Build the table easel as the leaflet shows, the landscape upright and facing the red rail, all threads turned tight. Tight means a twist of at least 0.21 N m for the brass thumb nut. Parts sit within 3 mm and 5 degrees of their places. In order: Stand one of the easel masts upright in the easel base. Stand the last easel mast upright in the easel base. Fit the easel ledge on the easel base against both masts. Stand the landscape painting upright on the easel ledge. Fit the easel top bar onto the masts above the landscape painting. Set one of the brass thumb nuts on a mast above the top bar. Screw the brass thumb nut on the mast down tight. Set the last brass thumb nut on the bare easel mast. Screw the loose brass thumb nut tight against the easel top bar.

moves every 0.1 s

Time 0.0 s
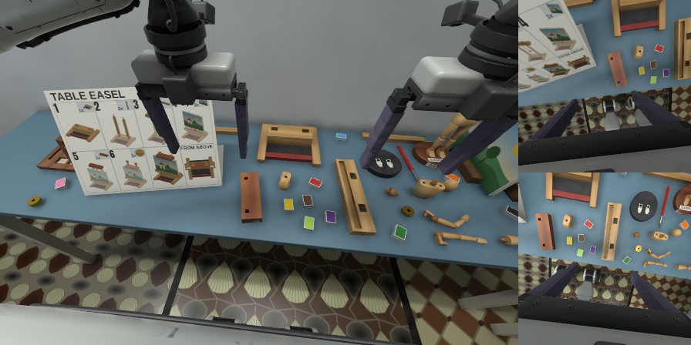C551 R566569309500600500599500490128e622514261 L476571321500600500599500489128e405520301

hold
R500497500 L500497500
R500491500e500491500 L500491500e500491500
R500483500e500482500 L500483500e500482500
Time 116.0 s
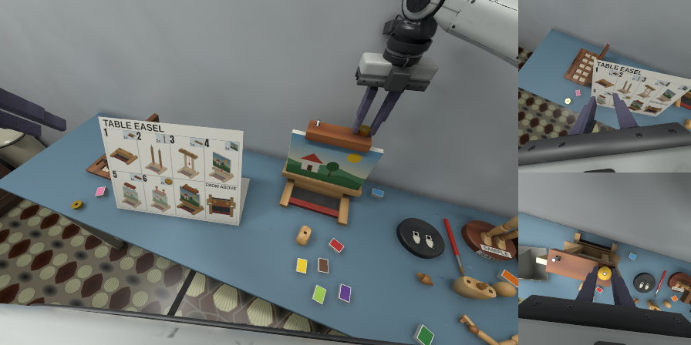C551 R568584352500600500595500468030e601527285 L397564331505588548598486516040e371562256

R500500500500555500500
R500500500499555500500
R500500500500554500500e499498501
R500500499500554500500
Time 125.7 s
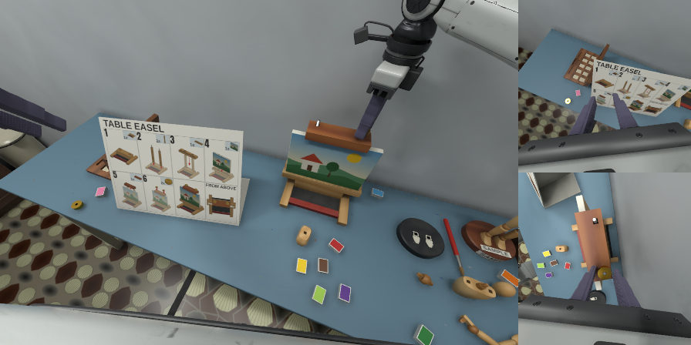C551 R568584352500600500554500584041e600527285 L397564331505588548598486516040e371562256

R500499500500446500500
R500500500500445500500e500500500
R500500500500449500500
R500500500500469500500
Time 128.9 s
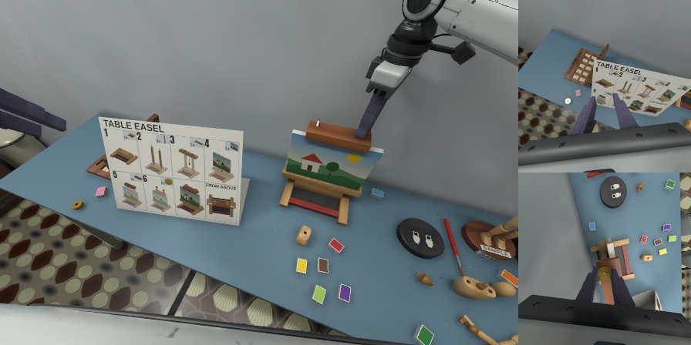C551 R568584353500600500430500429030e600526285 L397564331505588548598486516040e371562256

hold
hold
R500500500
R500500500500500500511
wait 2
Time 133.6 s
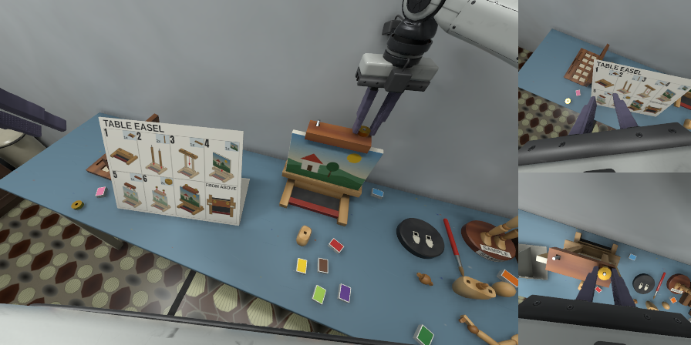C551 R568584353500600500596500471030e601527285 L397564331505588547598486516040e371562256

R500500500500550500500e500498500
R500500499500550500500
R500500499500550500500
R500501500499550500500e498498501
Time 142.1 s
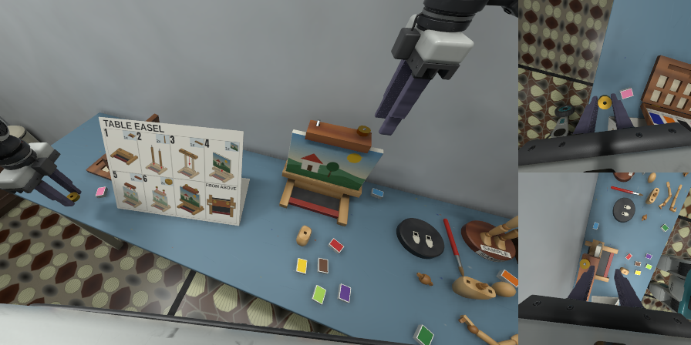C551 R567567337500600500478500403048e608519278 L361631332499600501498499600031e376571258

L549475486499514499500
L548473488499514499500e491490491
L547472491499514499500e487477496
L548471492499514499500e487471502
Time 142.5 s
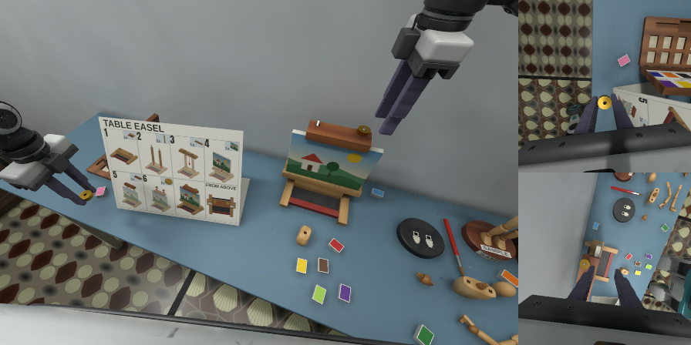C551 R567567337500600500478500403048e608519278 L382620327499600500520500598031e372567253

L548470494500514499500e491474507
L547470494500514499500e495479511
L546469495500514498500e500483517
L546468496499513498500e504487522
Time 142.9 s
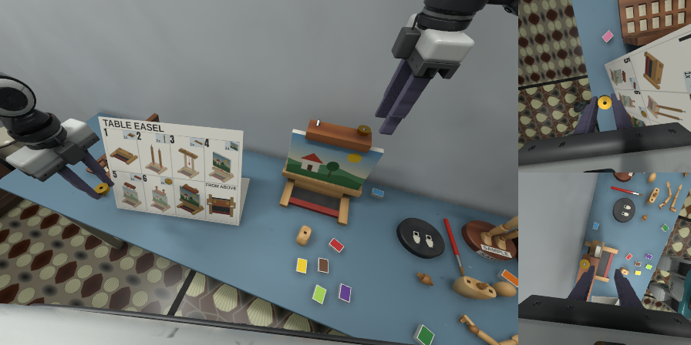C551 R567567337500600500478500403048e608519278 L400608324499600500538500593031e370557258

L546467498499513499500e508490527
L546466499500514499500e512490531
L545466501500514499500e515488534
L543466502500514499500e517483535
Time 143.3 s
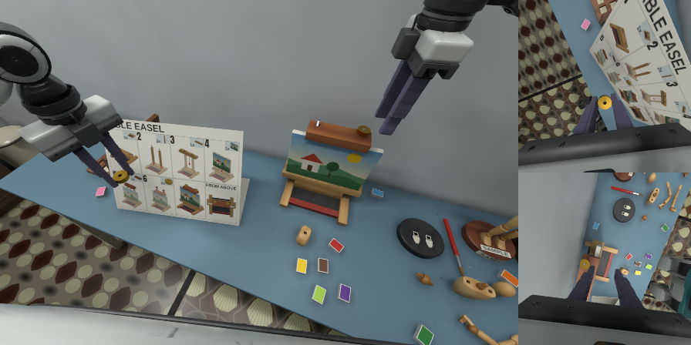C551 R567567337500600500478500403048e608519278 L423592323500600500559500581031e375552272

L538469501500512499500e517481531
L533474501500510499500e516481526
L524482501500508499500e510483517
L515489501500505500500e506486510
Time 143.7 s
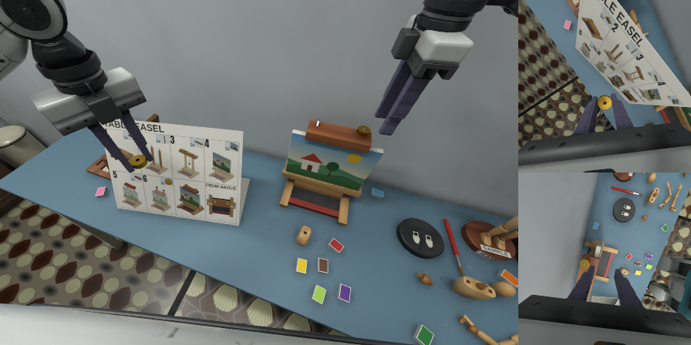C551 R567567337500600500478500403048e608519278 L437580323500600500571500570031e381544283

L507494500e502491504
Le501498501
L499500500500500499500
hold
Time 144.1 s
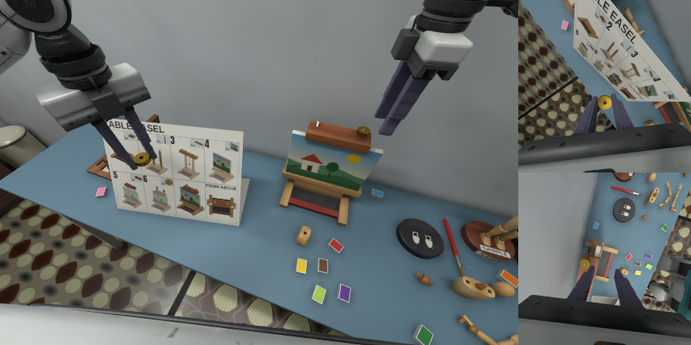C551 R567567337500600500478500403048e608519278 L439579323500600500572500569031e382543284

hold
B500500499
B500500493
B500500481
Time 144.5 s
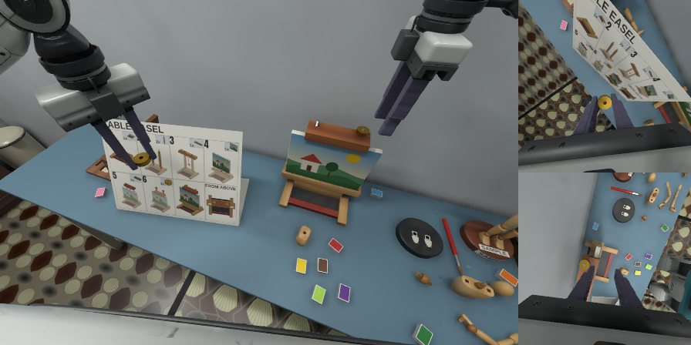C551 R567567337500600500478500403048e609519278 L439579323501600500572500569031e382543284

L501500500 B500500468
L502500500 B500500456
R501500499 B500500446
R501500499 B500500438
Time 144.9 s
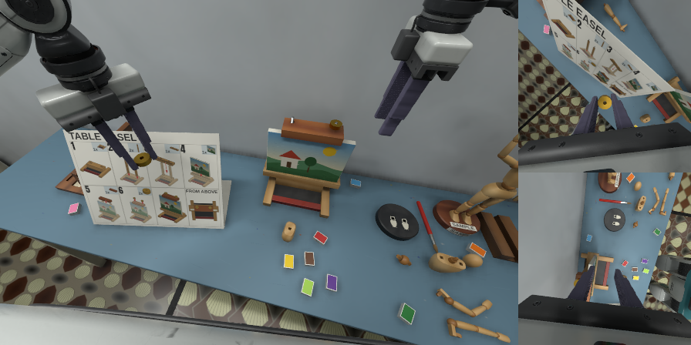C551 R567567337500600500478500403048e610519275 L439579323501600500572500569031e384543287

L501499500 B500500432
R501500500 B500500428
B500500426
L500500500 B500500428
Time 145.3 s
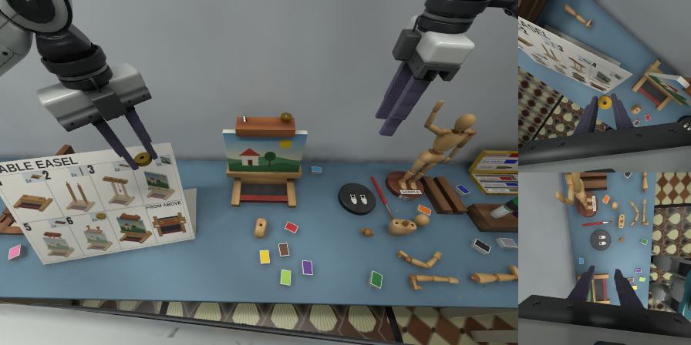C551 R567567337500600500478500403048e609519278 L439579323500600500572500569031e382543284

B500500432
B500500438
B500500447
R499500500 B500500457
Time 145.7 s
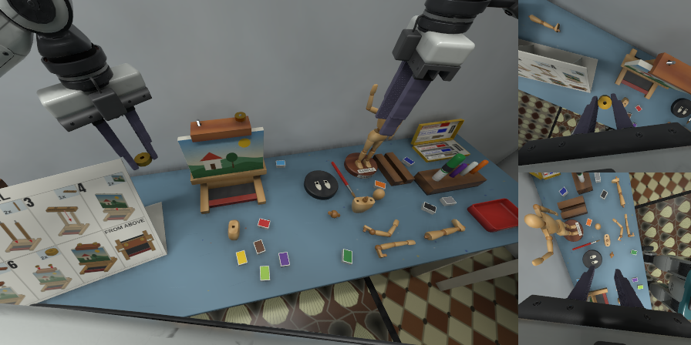C551 R567567337500600500478500403048e609519278 L439579323500600500572500569031e382543284

B500500469
L499500500 B500500482
R499500500
R498500501 L498500499
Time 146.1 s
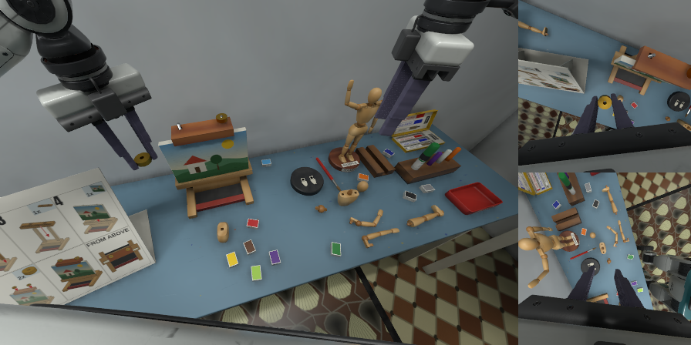C551 R567567337500600500478500403048e609519278 L439579323500600500572500569031e382543284

hold
hold
hold
R500500500 L502497506500498500500e503495504
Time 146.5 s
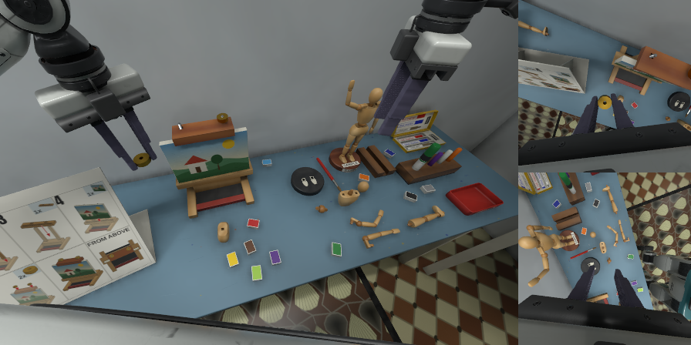C551 R567567338500600500478500403048e608519278 L439579323500600500572500569031e382543284

L503495514500495500500e505490507
L505492524500492500500e510484512
L507491533500488500500e513480515
Re500502500 L508492543500485500500e518476518
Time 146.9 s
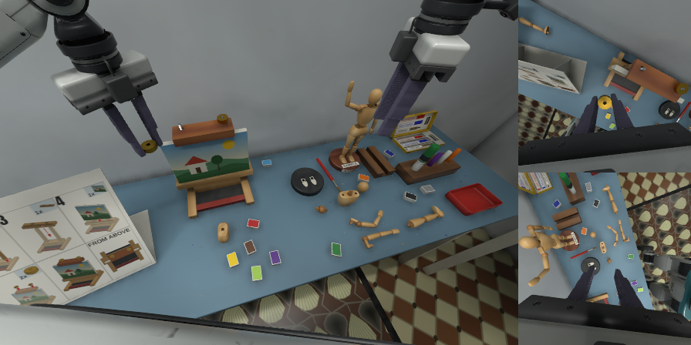C551 R567568338500600500478500403048e608519278 L441577333500600499563500578031e386537289

L508495550501484499500e523473519
L507497550501483500500e526479519
L506500546501483500500e529489520
L508503536502485500500e525495516
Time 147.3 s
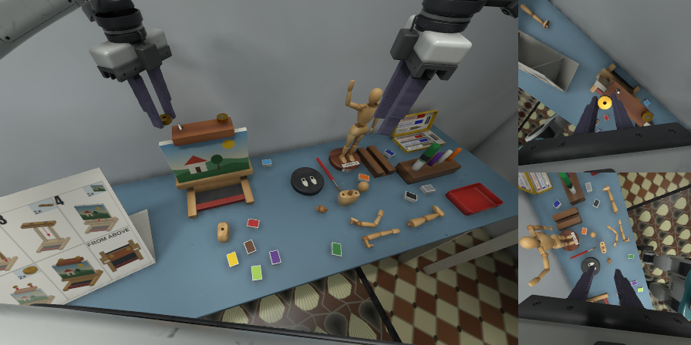C551 R567568338500600500478500403048e608519278 L444575354501600498541501591031e399528298

L508506524502487500500
L507506512501491500500
L505507504500494500500
L503507500
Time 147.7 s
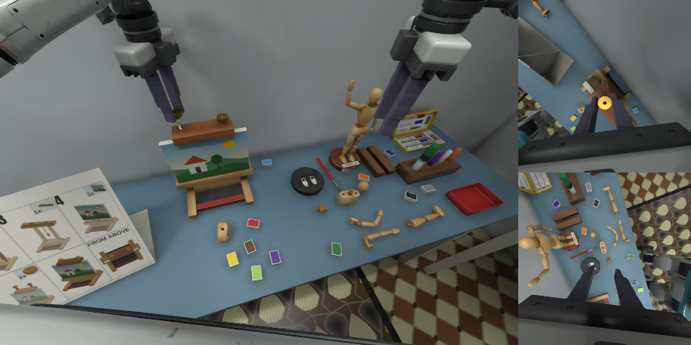C551 R567568338500600500478500403048e608519278 L447577360501600500528500596031e404528301

L501507500
L500505500
hold
hold
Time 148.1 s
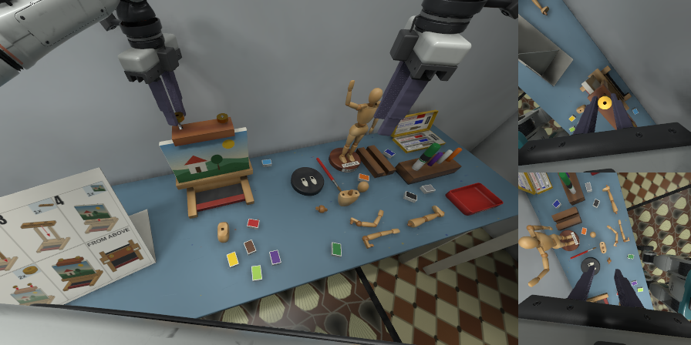C551 R567567338500600500478500403048e608519278 L448580360501600500527500596031e404529301

hold
L499500500
L499501500
L499503500
L499505500500500501500
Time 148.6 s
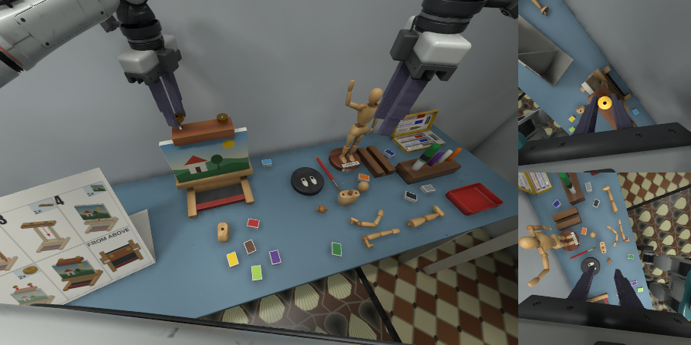C551 R567567338500600500478500403048e608519278 L447581361501600500527500596031e404530301

L499506500
L500506500
L500506500
L500507500
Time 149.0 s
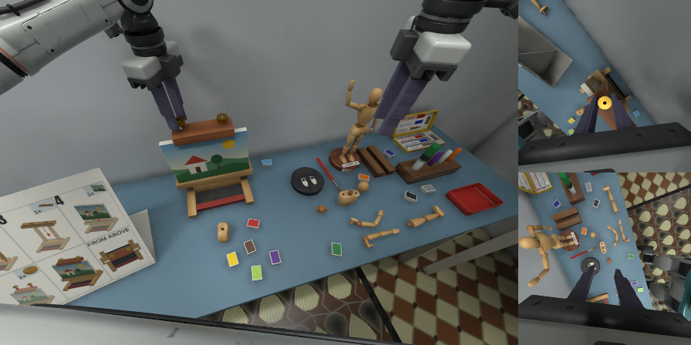C551 R567567338500600500478500403048e608519278 L447584361500600500527500596031e404531301

L500506500
L500504500
L500502500
hold
hold
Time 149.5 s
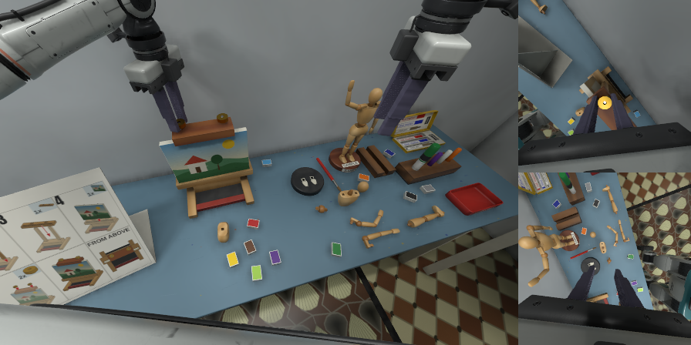C551 R567567338500600500478500403048e608519278 L447585361500600500527500596031e403532301

L500501500500522500500
L500501500500545500500
L500501499500553500500e499499499
L500501499500553500500
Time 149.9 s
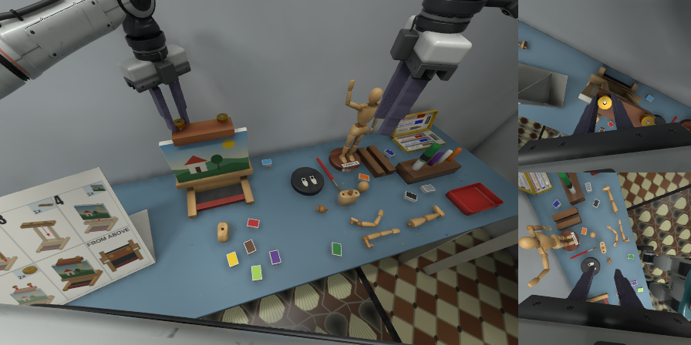C551 R567567338500600500477500403048e608519278 L447584361500600500573500569031e403531301

L500501499500553500500
L500501499500553500500e499497500
L500501499499553500500
L500501499499553500500
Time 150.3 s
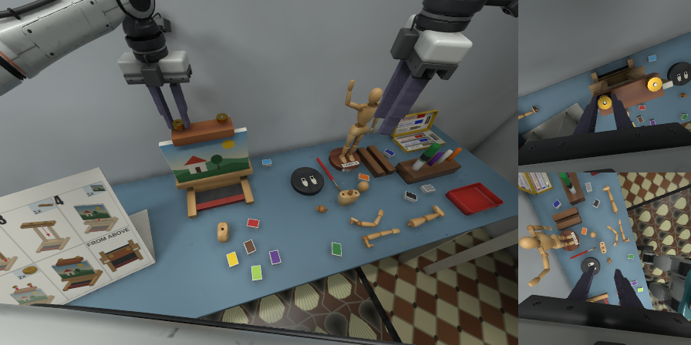C551 R567567338500600500478500403048e608519278 L448585360500600500600500494031e403531301

L499500499500554500500
L499500499500554500500
L499500499500553500500e499497499
L499500500500553501500
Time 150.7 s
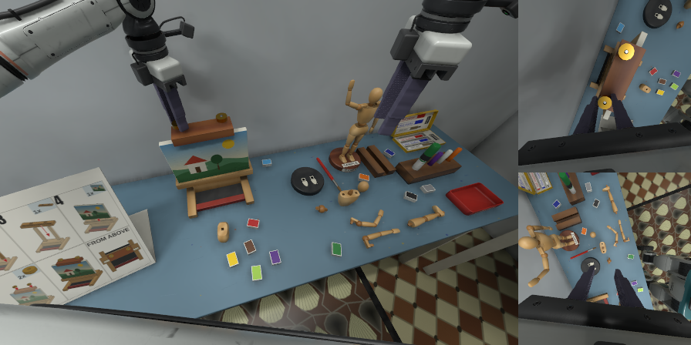C551 R567567338500600500478500403048e608519278 L448585360500600500564500423031e403531301

L499500500500553501500
L499500500500553500500
L499500499500553500500e500498501
L499500499500549501500
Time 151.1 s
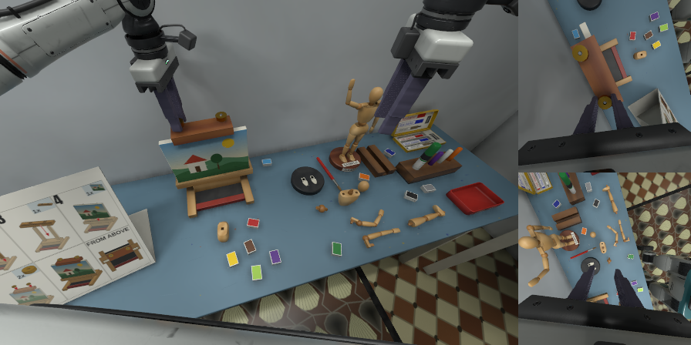C551 R567567338500600500478500403048e608518278 L448584360500600500498500400031e403531301

L499500500500531500500
L500500500500511500500
hold
hold
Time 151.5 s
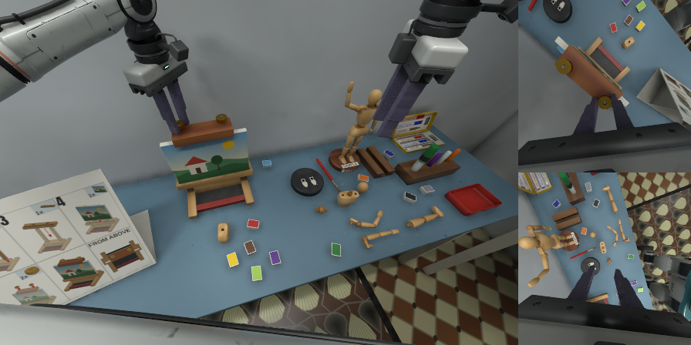C551 R567569338500600500478500403048e608520278 L448586360500600500461500408031e403532301

L500500500500500500511
hold
hold
hold
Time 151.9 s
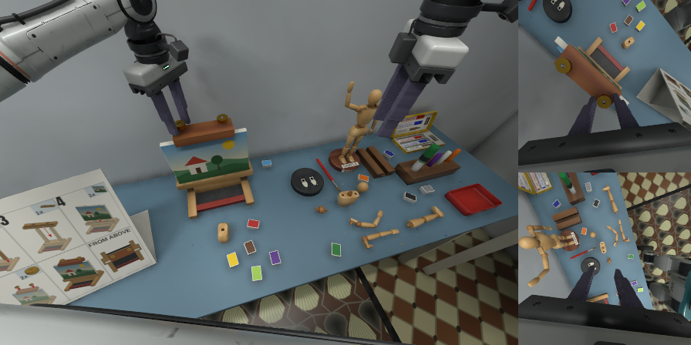C551 R567569338500600500478500403048e608520278 L448586360500600500461500408042e403532301

L500500500500496500500
L500500500500477500500
L500500500500457500500
L500500500500449500500
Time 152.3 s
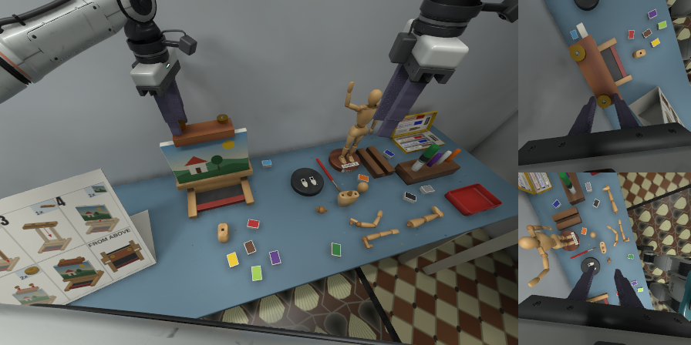C551 R567569338500600500478500403048e608520278 L448586360500600500504500400042e403533301

L500500500500448500500e500499500
L500500500500447500500
L500499500500447500500
L500500500499447500500
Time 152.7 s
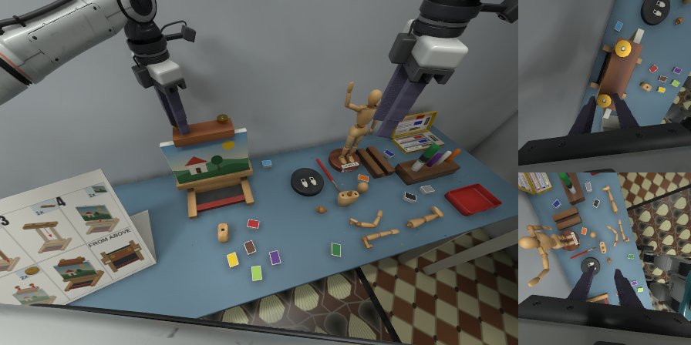C551 R567569338500600500478500403048e608520278 L448586360500600500568500427042e403533301

Re500500500 L501500500500447500500e501498500
L500500500500447500500
L500499500500447499500
L500500500500447499500
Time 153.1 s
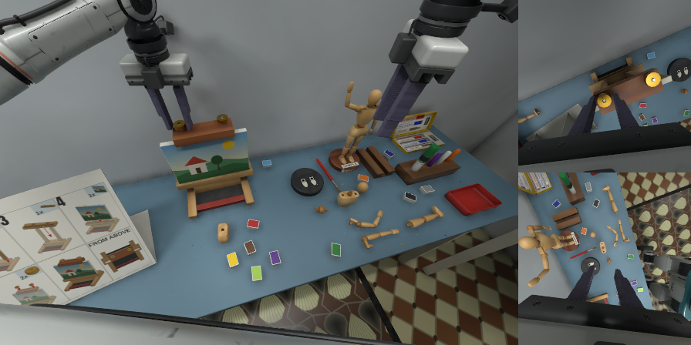C551 R567569338500600500478500403048e608520278 L448586360500600500599500510042e403533301

L500500500500448500500e500500500
L500500500499448500500
L500500500500447500500
Re500500499 L499500500500447500500e499499500
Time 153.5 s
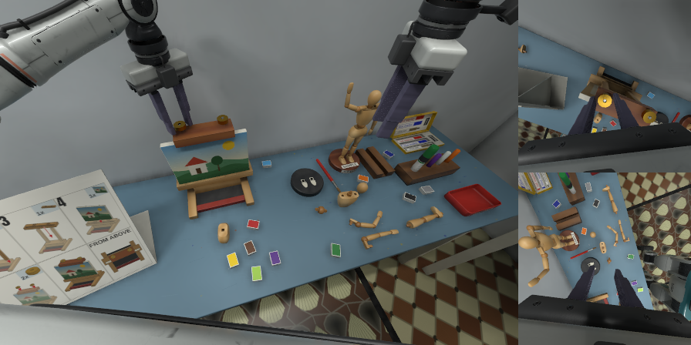C551 R567569338500600500478500403048e609520278 L448587360500600500561500579042e403534301

L500499500500447500500
L500499500500447500500
L500500499500447500500
L500500500500447500500e500501500
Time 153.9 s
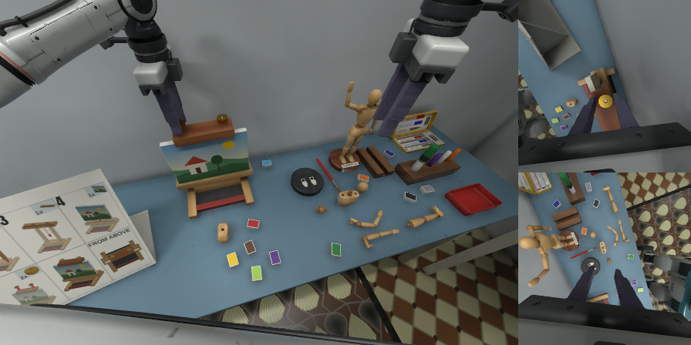C551 R567568338500600500478500403048e608519278 L448586360500600500485500599042e403534301

L500500500500451500500
L500500500500470500500
L500500500500490500500
hold
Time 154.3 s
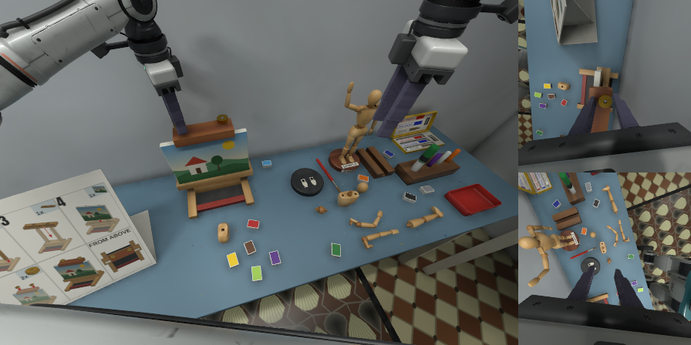C551 R567569338500600500478500403048e608520278 L448586360500600500450500586042e404535301

L500500500500500500460
L500500500500500500460
L500500500500500500460
hold
L500500500500501500470
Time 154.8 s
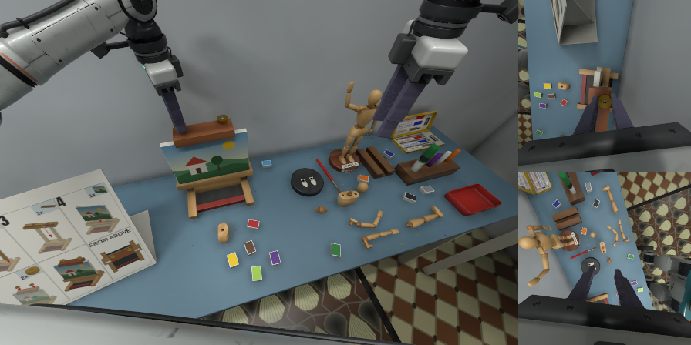C551 R567569338500600500478500403048e609520278 L448586360500600500450500586030e404535301

hold
L500500500500504500500
L500500500500522500500
L500500500500543500500e498497499
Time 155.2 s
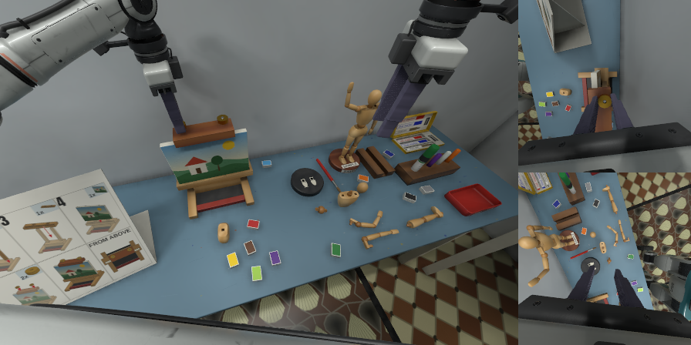C551 R567569338500600500478500403048e609520278 L448586360500600500472500596030e404535301

Re500502500 L500500500500552500500
L500500500500553500500
L500500500500553500500e500499500
L500500500500553500500
